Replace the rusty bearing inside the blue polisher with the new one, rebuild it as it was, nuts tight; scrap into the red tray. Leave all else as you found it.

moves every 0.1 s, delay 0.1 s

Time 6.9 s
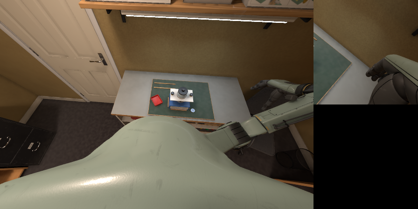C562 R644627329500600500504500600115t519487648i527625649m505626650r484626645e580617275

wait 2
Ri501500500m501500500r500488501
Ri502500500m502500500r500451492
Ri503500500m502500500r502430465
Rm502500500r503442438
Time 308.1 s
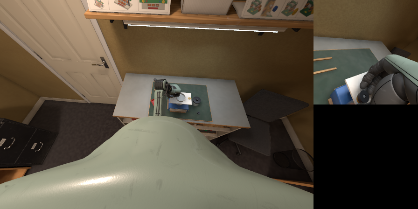C562 R530686371500600500589500546029t519532649i531580650m508580650r487548579e500661274

hold
hold
R500489500t500499500i500501500m500501500
R501478499
R506474498500497500500
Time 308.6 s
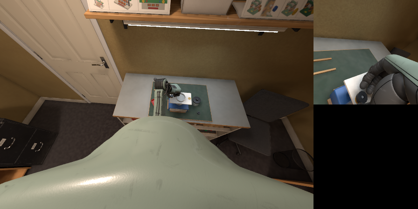C562 R531681371500600500589499546031t519531649i531581650m509581650r487548579e501660275

R514476495500493500500
R527483490500491500500
R539491485500490500500
R546500483500489500500
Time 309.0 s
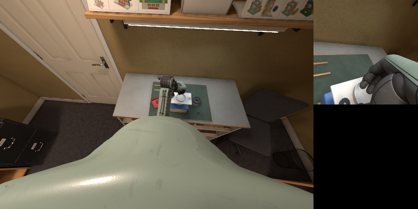C562 R542673367500600500582500557031t519531649i531581650m509581650r487548579e505661274

R547505482500488500500
R547508482500488500500
R547509483500488500500
R546509483500489499500
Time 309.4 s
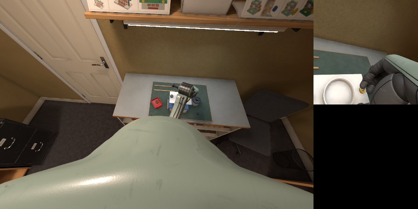C562 R563676359499600500570501572031t519531649i531581650m509581650r487548579e510661268

R546509483500489499500
R546513483500488499500
R544518483500488499500
R538527485500489500500
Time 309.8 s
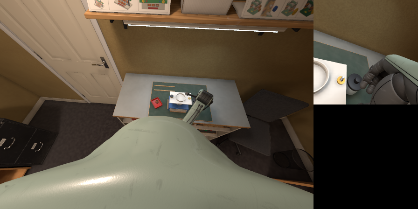C562 R583682352500600500555500583031t519531649i531581650m509581650r487548579e517661266

R532535488500489500500
R524542491500488499500
R517546494500488499500
R510546496500489499500
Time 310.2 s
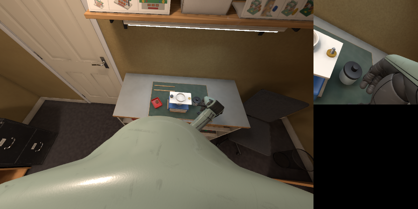C562 R594700347499600499539501592031t519531649i531581650m509581650r487548579e522660265

R505542498500491499500
R501532499501493499500
R500521500501495500500
R499510500
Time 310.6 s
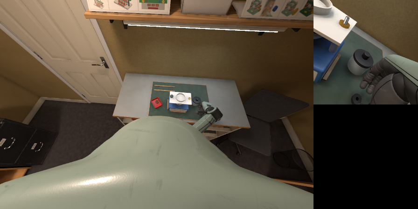C562 R596715347499600500529500596031t519531649i531581650m509581650r487548579e523660265

hold
hold
hold
R500508502500499499500
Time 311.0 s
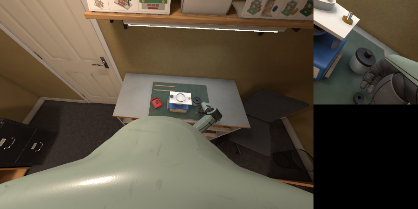C562 R595715347500600500528500596031t519531649i531581650m509581650r487548579e523660265

R500515504t501503500i500499500m500498500
R500515503t501506500i500495500m500495500
R500512501i500492500m500495500
R500507499t500505500i500496500m500495500
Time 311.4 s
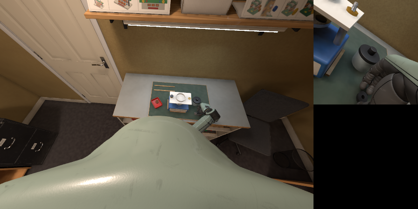C562 R596721348500600500527500596022t520536649i531577650m509577650r487548579e523660265

Rt500504500i500495500m500495500
Rt500503499i500499500m500498499
Rt501509497i499496499m499497498r500500497
Rt501511496i499496498m499496497r500500496
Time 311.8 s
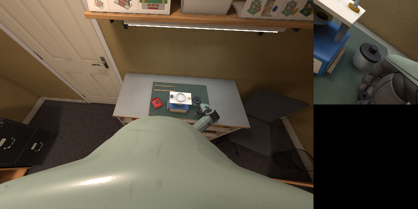C562 R596722347500600500527500596019t520537649i531575650m508575650r487548579e524660265

hold
R500498500i499494498m500494498r500500497
R500491500499498500500t500510498r500500497
R499483501499494500500r500500497
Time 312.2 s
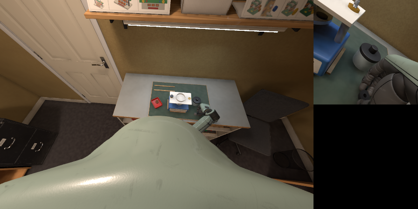C562 R596720347500600500526500596017t520538648i531574649m508574649r487549574e524660265

R499475501500489500500r500501497
R498470501500485500500t500512497r500501497
R497468503500483501500t500514496i499494498m500494498r500501497
R496468504500483501500i499493499m500493498r500501497
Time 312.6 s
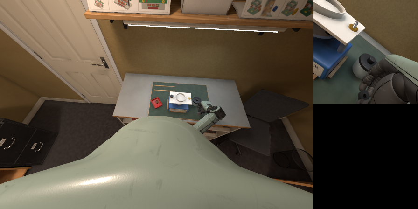C562 R595708348501600500506500600017t520538648i531574649m508575650r487550570e528658268

R494469504500483501500i499493498
R492469506500483500500r500501498
R490470508500482500500m500493497r500502499
R488472509499482501500
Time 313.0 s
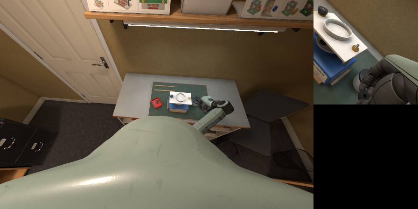C562 R591695351501600500480500598017t520538648i531574650m508574650r487551567e534655272

R485473511499483501500
R483475513500483501500
R480478515500483501500
R479481516499483501500
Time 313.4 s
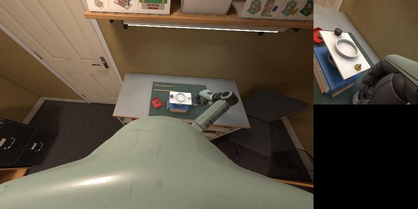C562 R584684356501600500455500589017t520538648i531574650m508574650r487552567e538651279

R477483517500483500500
R477485517500483500500
R477488517500483501500
R477493516500484501500
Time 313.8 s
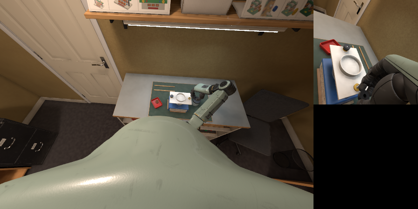C562 R574677364501600500433501574017t520538648i531574650m508574650r487552567e540647287

R483500512500487501500
R490506507500491501500
R496506503
R499502500500499500500
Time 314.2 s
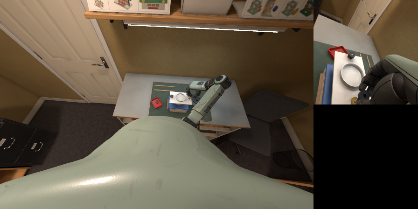C562 R569679367500600500423500564017t520538648i531574650m508574650r487552567e540645291

hold
hold
R500505500500496500500
R501510499500492500500
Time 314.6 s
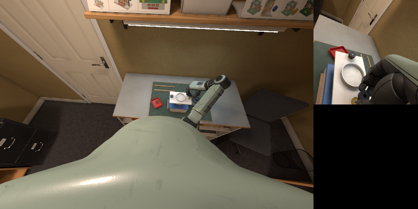C562 R569680367500600500422500562017t520538648i531574650m508574650r487552567e540645291

R501511499500492500500
R501509500500493500500
R500508500500493500500
R500510500500494500500
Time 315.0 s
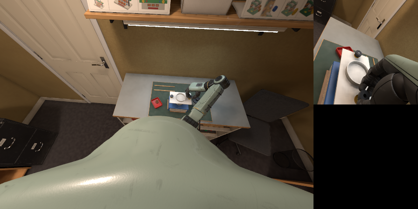C562 R569683367500600500415500552016t520538648i531574649m508573649r487552567e541643294

R500509500
R500508501499499500500
hold
hold
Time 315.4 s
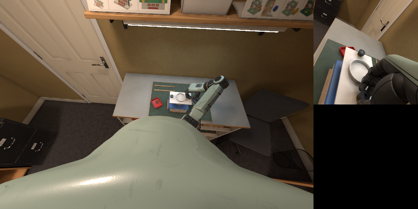C562 R569685367500600500413500550016t519538648i531574649m508574649r487552567e541642293

R500500499500516500500t501517495i498492498m500492497
R500501499500533500500t503525491i498488496m499487495r500499500
R499500499500540499500t503526491
R499500499500543499500
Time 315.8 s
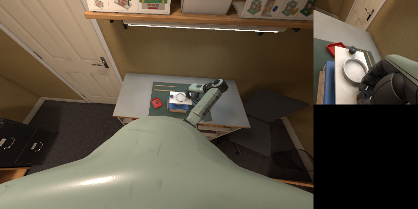C562 R569685367500600499439501579015t519540648i531573649m507574650r487551567e535650286

R499501499501543500500i497488496m500487494
R499501500501541500500
R499500500500539500500
R499500500500537499500
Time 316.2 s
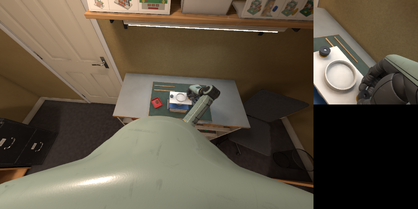C562 R568685367499600499497501600015t519540648i531574649m508574650r487551567e523657276

R499500500500536499500
R499500500500536499500
R500500500500535499500
R500500500500534500500
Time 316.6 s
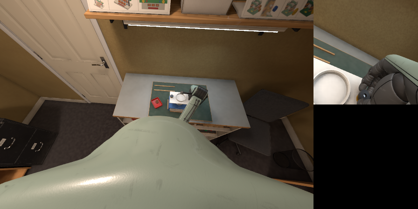C562 R568685367500600500549500587015t520540648i531574650m508574649r487551567e515660272

R500500500500535500500
R500500500500535499500
R500500500500535499500
R500500500500536500500
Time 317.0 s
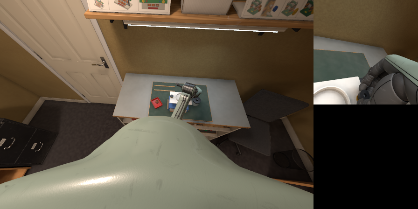C562 R568685367500600500586500551015t520540648i531574650m508574649r487551567e512660275

R500501501500537500500
R500501501499538500500
R500500500499538500500t501513496i499493498m500494498
R501501500499538500500t500501500i500500501m500500501
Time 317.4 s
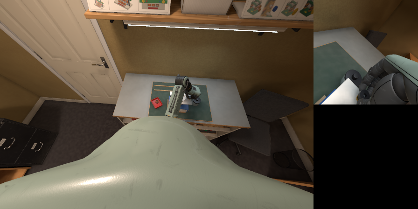C562 R568685367500600500600500495015t520539648i531574650m508574649r487551567e512655287

R501500500499520500500t500499500i500501500m500501500
R500500500500490500500
R500501499500469500500t500500499i500501499m500501499
R500500498500461500500i500502500m500501500
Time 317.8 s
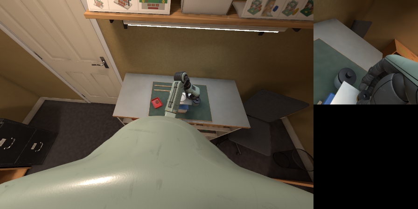C562 R568685367500600499600500499019t520537648i531576650m508576649r487551567e512655286

R500500499500460500500t500498500i500503500m500503500
R500500500501461500500m500503500
R501500500501463500500m500502500
R501499500501464500500t500499500m501500500r500499503
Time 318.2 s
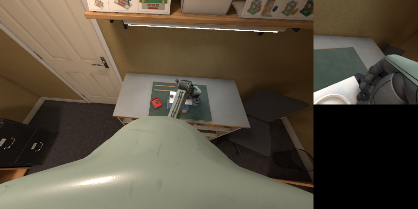C562 R568686367500600499584500554024t520535648i531578650m508579649r487551567e512660275

R501499500501465500500r500498506
R501499500501465501500r500499506
R500499500501465501500r500499507
R501499500501465500500t500499500m499500500r500499506
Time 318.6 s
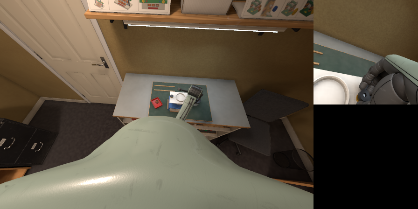C562 R568685367500600499545501589024t520535648i531578650m509578649r487549575e515660272

R501500500501465500500
R501499500500465501500r500500502
R501499500500464501500r500500501
R501499500500462500500r500500501
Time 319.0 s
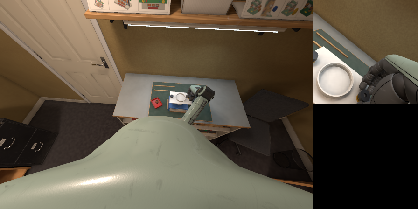C562 R568685367501600499493501600025t520534648i531578650m508578649r487549579e523657276

R501500500500460500500
R500500501500459501500
R500499501500458501500t500501500i500499500m500499500
R501499501500459501500t500504500i500496500m500496500
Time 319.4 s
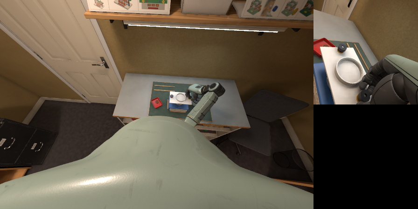C562 R568686367501600500436500576025t520534648i531578650m508578649r487549580e535649286

R501499500499466501500
R500499500499494500500t500504500i500496500m500501500
R499499499500524500500t499500500i499500500m501500500
R499499498500539500500t500509497i499496498m500495498r500500498
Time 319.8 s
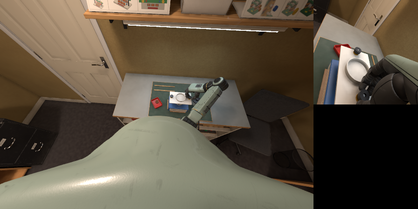C562 R568685367500600500427500569020t519537649i531575650m508577650r487549580e537647288

R499499499500543500500t502520494i498491497m500490496r500500496
R500500500501542500500t503525491i498487496m499486494
R500500501501540500500r500500496
R500499501500539499500i498487496m499487495r500500497
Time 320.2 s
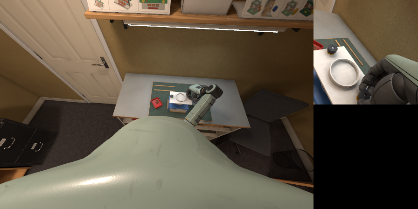C562 R568686367499600500482500598015t520540648i531574649m508575649r487549575e526656277

R500499500500537499500t503524491r500500497
R500499501501535499500r500501497
R500500501500535499500r500501497
R500500500500535500500
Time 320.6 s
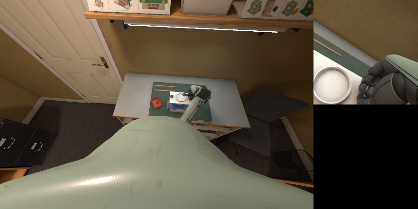C562 R568686367500600499537500593015t520540648i531574649m507574649r487550571e516660272

R500500500500534500500t502524491r500501497
R501500501500534499500
R501500500500535499500
R501500500500536500500r500501499
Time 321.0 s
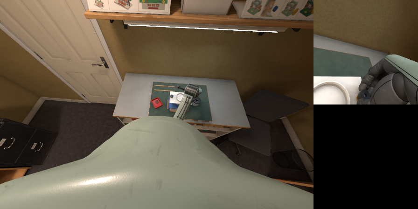C562 R568686367500600500579500562015t520540648i531574649m507574649r487551568e512660273

R501500500499536500500
R501500500499537500500
R501500500500540500500t501523492i498488496m500489496
R501500500500540500500t500511497i499494498m500495498
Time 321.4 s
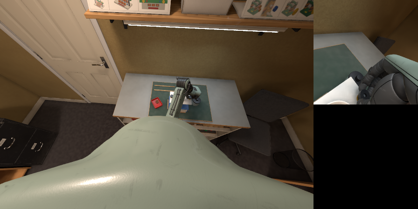C562 R568686367500600501600500509015t520539648i531573649m507574649r487551568e512657283

R501500500499538500500t501500500i500501500m500500499
R501500499499528500500t501500500m500501500
R501500499499512500500t501500500i500501500
Ri500501500m500501500
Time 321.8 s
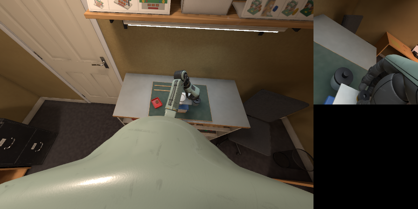C562 R568685367501600500595499469020t520536648i531575650m507575649r487551568e513652293

R500500499t500500499i500502500m500502500
Rt500500499i500502500
R500501500500490501500i500502500
R500501500500475501500i500501500
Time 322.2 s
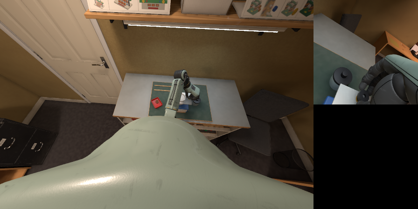C562 R568686367500600500597500475023t520535648i531577650m508577649r487551568e513653292

R500499499500465500500
R500499498500462500500
R500499498500461500500i500499500
R500500500501462500500
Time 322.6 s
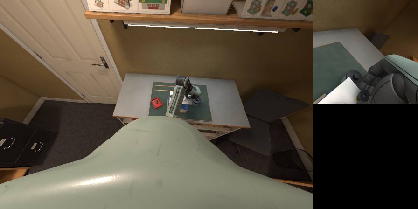C562 R568685367500600499595501530023t520536648i532578650m508577649r487551568e512658280

R500500501501464500500
R500500500501465500500
R500500499501465500500r500499501
R501499499501465500500
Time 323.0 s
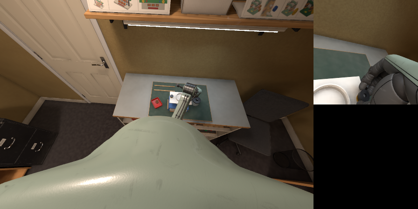C562 R568686367501600499566500575022t520536648i531577650m507577649r487551568e513660272

R501500500501465501500
R501500500500465501500
R501500500500465500500i499500500
R500500500500465500500
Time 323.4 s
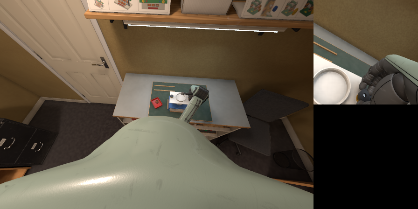C562 R568686367501600499518500598022t520536648i531577650m507577649r487550569e519659273

R500500500500464501500r500500501
R501499500500462501500
R501499500500460501500r500500501
R501500500499459501500
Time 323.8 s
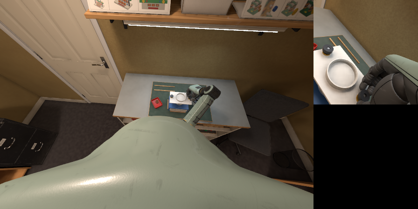C562 R569686367501600500462500592022t520536648i531577650m507577649r487550569e529654280

R500500500499458501500t499499501i500501500m501499500r500498510
R500499501499459501500t499502501m501496500r500498510
R500499500500468501500m500501500
R500499500500497500500t500501500
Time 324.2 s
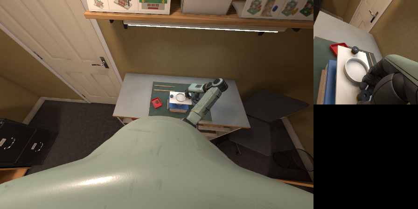C562 R569686367500600500417500556022t519536649i531578650m508576650r487548579e540644292

R499500499499526500500t501510497i499495499m500496498r500500499
R499499498500540500500t502520494i499490498m500489497r500500496
R498499499501543500500t503526490i499487496m499487495
R499499500500542500500t504524491r500500496
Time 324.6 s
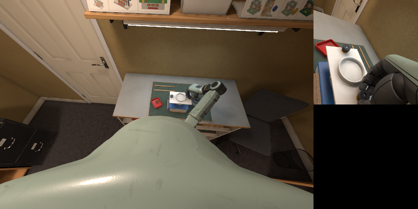C562 R569686367500600500454500589016t518540648i531575649m508575649r487548576e531652282

R499499500500541500500t505525491i498488496m499486494r500500497
R499499501501540499500m500487495r500500497
R499499501501538499500r500501497
R499499501500536499500m500489496r500501497
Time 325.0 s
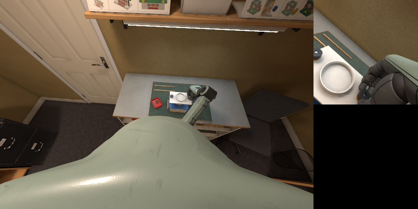C562 R569686367500600500512501599015t518540648i531575649m507573649r487549572e520659274

R499499501500535499500
R499499501501535499500r500501497
R500499501501535499500
R500499501500535499500
